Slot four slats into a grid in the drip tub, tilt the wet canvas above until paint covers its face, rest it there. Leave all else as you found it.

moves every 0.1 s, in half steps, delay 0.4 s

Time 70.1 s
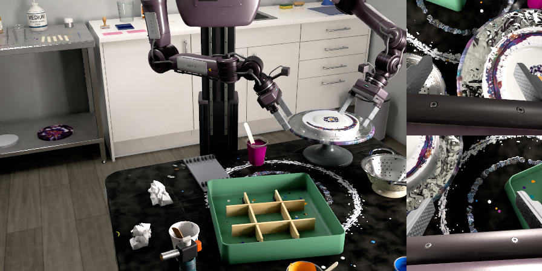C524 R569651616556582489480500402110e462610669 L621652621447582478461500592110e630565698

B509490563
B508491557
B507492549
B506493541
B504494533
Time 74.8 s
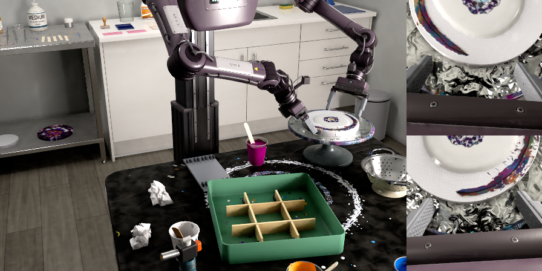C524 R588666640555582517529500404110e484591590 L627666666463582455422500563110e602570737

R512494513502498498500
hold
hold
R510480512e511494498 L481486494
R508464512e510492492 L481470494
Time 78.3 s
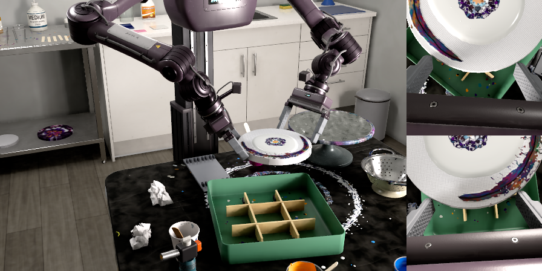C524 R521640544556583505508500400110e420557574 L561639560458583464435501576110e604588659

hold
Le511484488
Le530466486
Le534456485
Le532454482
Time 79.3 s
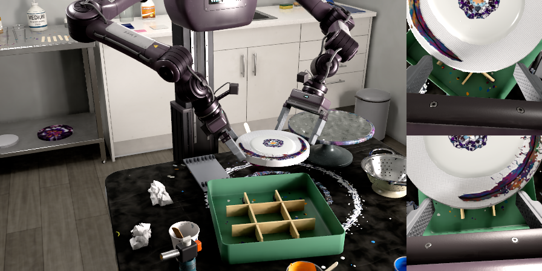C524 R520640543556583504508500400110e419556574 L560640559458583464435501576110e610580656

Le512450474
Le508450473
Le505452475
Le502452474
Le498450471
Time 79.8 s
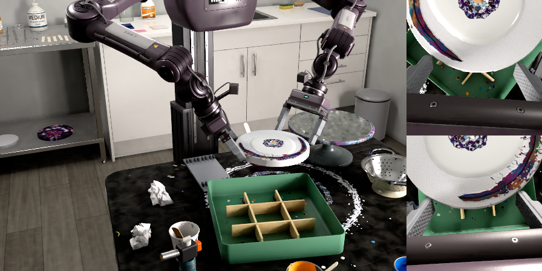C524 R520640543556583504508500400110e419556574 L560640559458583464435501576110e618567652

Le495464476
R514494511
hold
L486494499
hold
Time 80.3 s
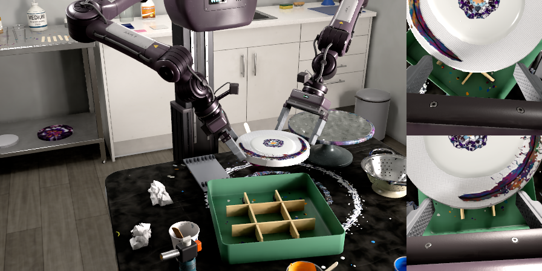C524 R520640543556583504507500400110e419557574 L560640559458583464435501576110e620553647

hold
Re512498490
Re513488486
Re516480483
Re516472481
Re518474481
Re518476483
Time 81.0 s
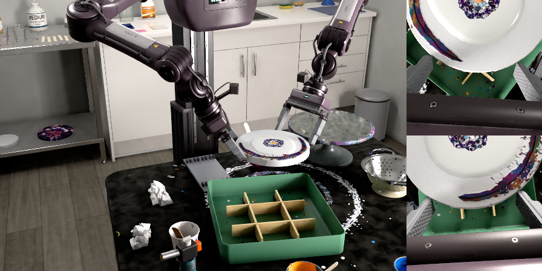C524 R520640543556583504507500400110e419556574 L560639559458583464435501576110e620551646

Re520474482
Re520478484
hold
hold
hold
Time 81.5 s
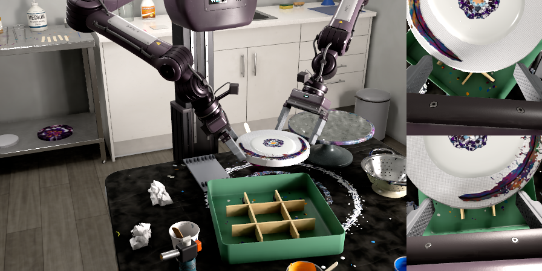C524 R520640543556583504507500400110e421548571 L560639559458583464435501576110e620551646

R514496509505492495500 L483492503501500504500
R516498510509488494500 L481490504506496501500
R517500508514484493500 L480488508512490501500
R517502506518480492500 L477486511516486499500
R517504506522478490500 L475484511518484500500
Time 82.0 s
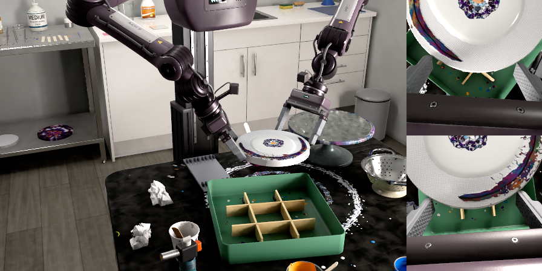C524 R520640543556583504507500400110e422545570 L560639559458583464435501576110e620551646

R519504506524476491500 L475482511521482498500
R519506508526474493500 L473482513523480499500
R518504510528474494500 L473482511524480501500e471490463
R518504510528474494500 L474484509523480505500e471490463
R516500510525476497500 L474486507521480507500
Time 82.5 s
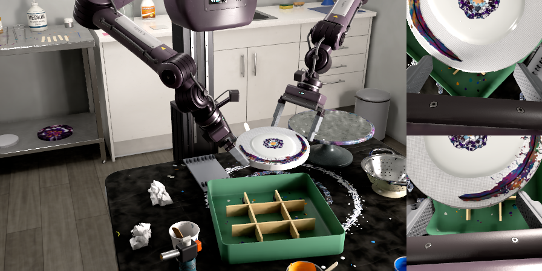C524 R521641541557579523520513403110e428547566 L558638562465589470426493567110e618549643

R514492511519478506500 L474494505516484514500
R512482511512482513500 L477498501508486522500
R512478511507486516500 L482502500503488525500
R510478512503488515500 L482502498497492524500
R510482512501490513500 L480502496495494522500
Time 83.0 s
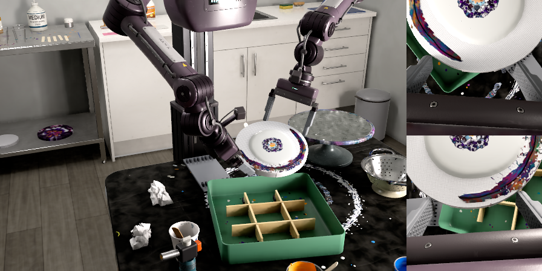C524 R521645540551569552539535415110e451550561 L554634566471595486414481548110e613546636

R510484512502490511500 L481500494494494519500
R510486512500490508500 L481500494492494517500
R509488514498492508500 L483500494491496514500
R509488514499494506500 L485500493491496514500
R509488514499494506500 L485498493489496512500
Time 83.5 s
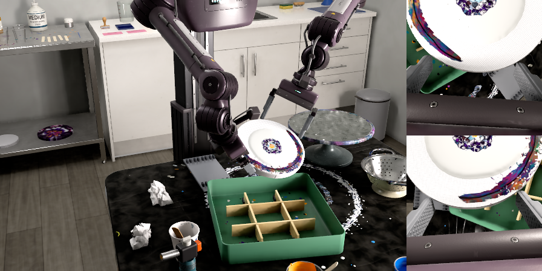C524 R521641538533574559541545421110e467545560 L552636567457589487415464537110e615551640

R509488514497494505500 L485500493489498512500
R509488514497494505500 L485500493489498512500
R509490514499494504500 L486498491489498512500
R509490514499494504500 L486498491490498510500
R509490516497494503500 L486498491488498510500
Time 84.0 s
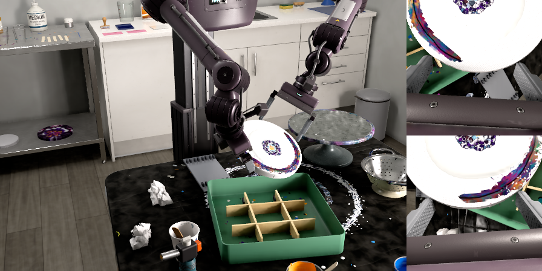C524 R520639536523579557540546421110e473541560 L550637567449584481417457535110e618556645

R509492516497496503500 L486498491488498510500
R509492516498496502500 L486496491488498508500
R509492516498496502500 L486496491488498508500
R509494516496496501500 L486496489486500507500
R509494516496496501500 L488496489486500507500
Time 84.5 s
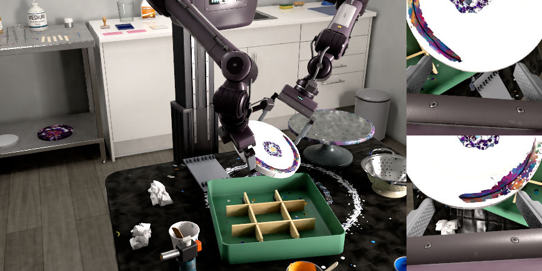C524 R521637535515583553539544419110e475538560 L549639567443578475419452535110e619559649

R509494516498496502500 L486494489486500507500
R507494516498496502500e514506503 L486494489487500505500
R508494518496496501500e508508502 L486496491489500506500
R506496518498496502500e510508500 L486496489487500505500
R507498516498496502500 L486494489487498505500
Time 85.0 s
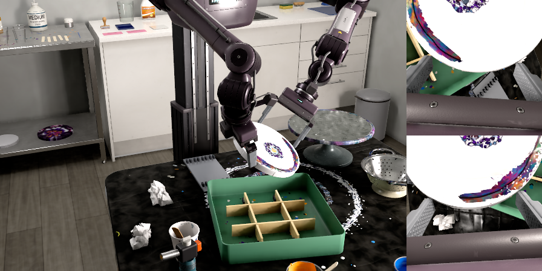C524 R521635535511587547539540417110e473534560 L549641567440574469421451537110e620562653

R509496516498496500500 L488494489487498505500
R509494516496496499500 L488492487487500505500
R506496518496496499500 L486494489487500505500
R507496516498496500500 L486492489487500505500
R507498516498496500500 L486492487487500505500
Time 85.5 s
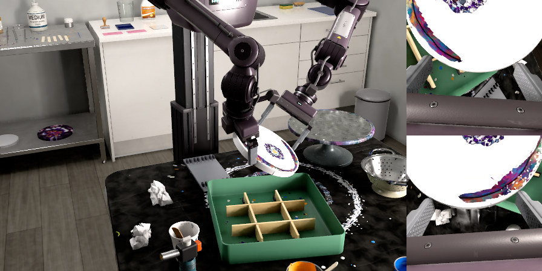C524 R521634535506591541539536415110e472533560 L548643567439570463421452538110e621565656

R509498516496496499500 L488494487487500503500
R509498516496496499500 L488492489487500503500
R507498516498496498500 L486490489487500503500
R507498516498496498500 L486490487487500503500
R507498516498496500500 L486492489489500504500
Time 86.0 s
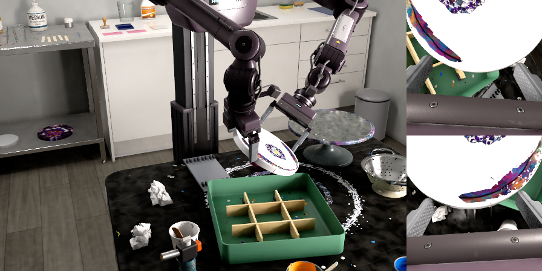C524 R521633534504594535540531413110e470531559 L547644566438566457422453541110e621567659

R509498514498496500500 L488492487489498504500
R509500514498496500500 L488492487487498503500e493504494
R509500514498496498500 L488490487487500503500
R507498516498496498500 L488490487487500503500
R505498515498496500500 L486490489487500503500
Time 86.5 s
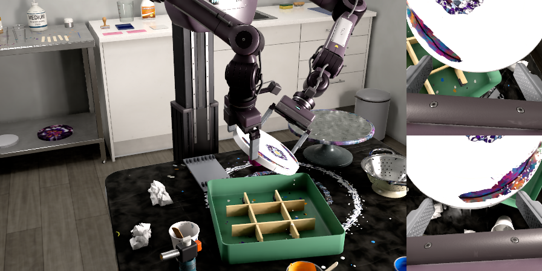C524 R521632534503596529541525412110e468529559 L547646565438562452422455543110e621569661

R507500516498494500500 L486490489487500501500
R507500514497494497500 L486490487487498501500
R507500514498496498500 L486490487487500503500
R505500513498496500500 L486488487487500503500
R507500514498494500500 L486490487487500501500
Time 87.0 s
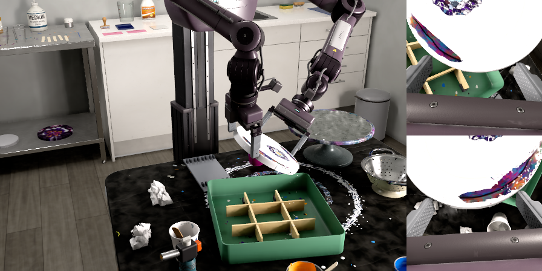C524 R521631534502597524542521412110e467527559 L547647565438558447421456544110e620571662

R507500514498494498500 L488488487487498501500
R507502516498494498500 L488488489487500503500
R507502516498496498500 L488488487487500503500
R505500513498496498500 L487488485487500501500
R505500513497494497500 L487488485487498501500
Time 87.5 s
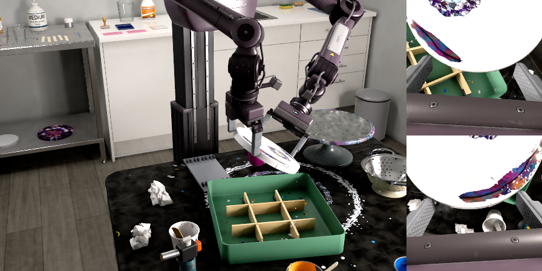C524 R522630534500598517544515412110e465526559 L546648564440555442420459544110e619573663

R507502514497494497500 L488490487487498501500
R507502514498494500500 L488488487487500501500
R507502514498494500500 L489488485487500501500
R507502514497494497500 L488488487487498501500
R505504513498494498500 L488488487485498501500
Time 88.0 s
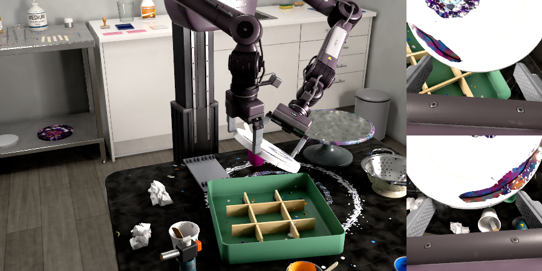C524 R522630533501599512546510412110e463525559 L546649563441552438419462545110e618575665

R505504513498494498500 L489486485485500501500
R505502513497494497500 L488488487487500501500
R505502513497494497500 L488486487487500501500
R506504511497494497500 L489486485487498501500
R506504511497494497500 L489488485486498499500
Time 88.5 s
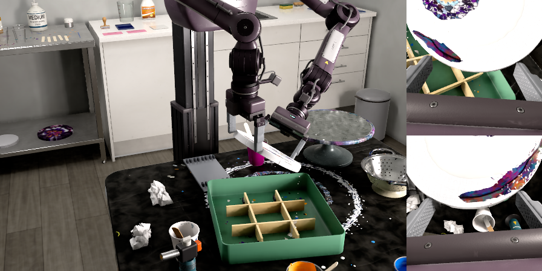C524 R522629533501600506549504413110e462524559 L545651562443548433418465545110e617578666

R505504513497494497500 L489488485486500499500
R505504513498494498500 L488488487487500501500
R505504513500494498500 L488484489489500502500
hold
hold
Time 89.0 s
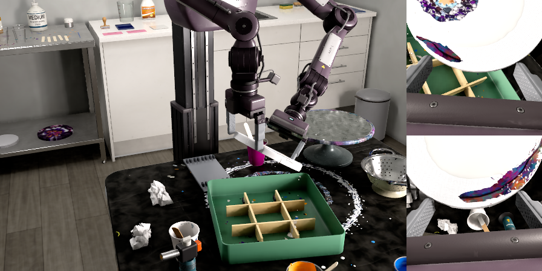C524 R523629533502600499551498414110e461523559 L545652561446544428416470544110e615580667

hold
hold
hold
R505504513499494496500 L488486487490502500500
R507504514495492495500 L489488485486498499500
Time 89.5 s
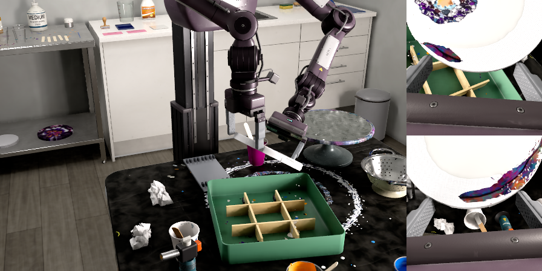C524 R523629533502600496552495415110e460523559 L545652561448542426415471544110e615581667

R507506514493490494500 L489486485484498499500
R505506513493492494500 L489486483482498496500
R506506511495492495500 L489486483484498497500
R506506511495490495500 L487486485484500499500
R506506511495492495500 L489484485484500499500
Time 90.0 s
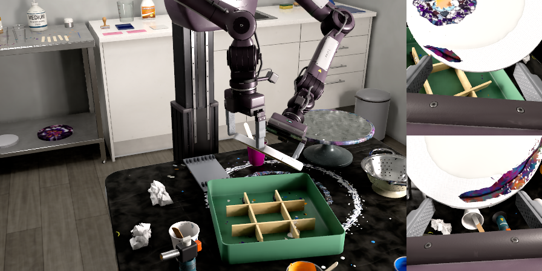C524 R523629533504600493554492416110e459522560 L545653560450541424414474543110e614582667

R507506514497492495500 L488486487486500497500
R507506514497492495500 L488486487486500497500
R505506513497492495500 L488484487486502497500
R506506511497492493500e490518498 L488484487486502497500
R508508512499492494500e488524497 L488484487487502495500
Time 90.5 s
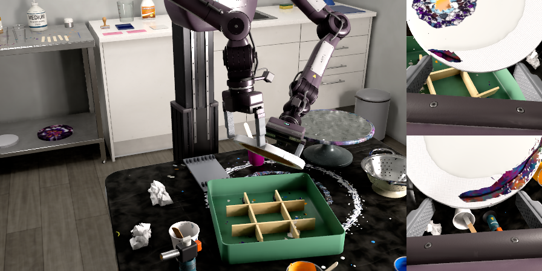C524 R523629532508598484557482419110e455522560 L545654558455536418411481541110e611586668

R506508511499492496500 L488484487487502495500
R507508514497492495500 L488484487489502496500
R507508514497492495500 L488484487487502495500
R507508514499492494500e488520499 L490484488487502495500
R507508514499492494500e486526499 L488484489489502496500
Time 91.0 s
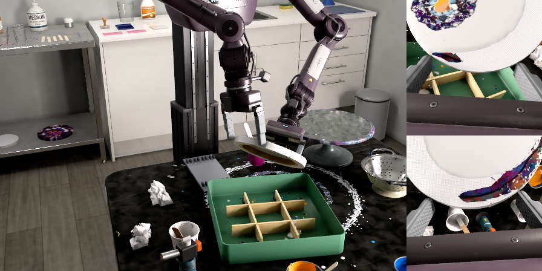C524 R523629532513597479558475423110e451524560 L546655557459533415409487539110e609588668

R505508513499492494500e490518500 L488484489489502496500
R505508513499492494500e492514500 L488484487489502496500
R506508511499492496500 L488484487489502496500
R507506514499492496500 L490482490489502496500
R507508514499492496500 L490484490489502496500
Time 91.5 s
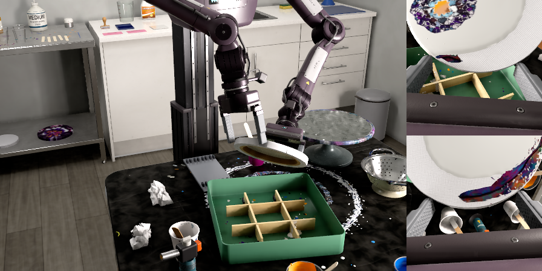C524 R524630531518595474560468426110e446527560 L546656556464531412407494536110e607590668

R507508514499492494500 L490484490489504494500
R505510513499492494500 L490484490489504494500
L488484491491504494500
R505508515501492496500 L488484491491504494500e492498482
R507508514499492494500 L490484492489504494500e492498482
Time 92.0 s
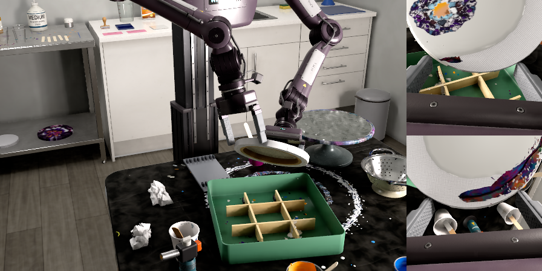C524 R524630531524593471560462430110e443529561 L547656555468528410406500533110e605591668

R507510514499492494500 L490484490489504494500
R507508514501492496500 L488486489491504494500
R507508516501492496500 L488484491491504494500
R509510516501492496500 L490484492491504494500
R507510516501492494500 L490484492491504494500
